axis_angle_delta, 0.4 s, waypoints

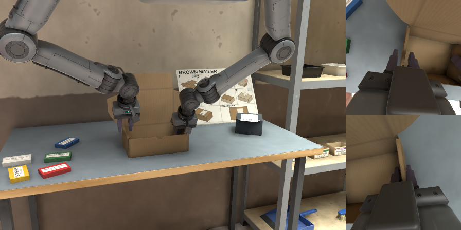R 399 -108 36, 50 0 -86, -2 -100 0, 19. L 381 123 102, 50 -1 -87, -2 -100 0, 30. Base. Camera -779 305 467, 92 -30 -26, -31 -95 0

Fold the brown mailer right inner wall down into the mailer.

right position: 0.6 -0.2 -0.1; gripper: 1.0
left position: -2.7 3.1 0.8
base: 0.0 0.0 0.0
